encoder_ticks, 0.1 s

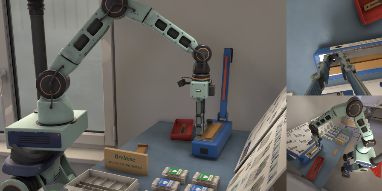R joints -11 36 -5 90 3 55 18, 571 67 99, 1 0 -100, 23 97 0, 24. Torso joints 364. Base. Camera 512 -1081 463, -13 97 -20, 99 13 -1
1927,2452,1991,3067,2085,2670,2252,24,364,0,0,2048

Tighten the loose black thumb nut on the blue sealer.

1879,2455,1921,3066,2140,2674,2524,13,364,0,0,2048
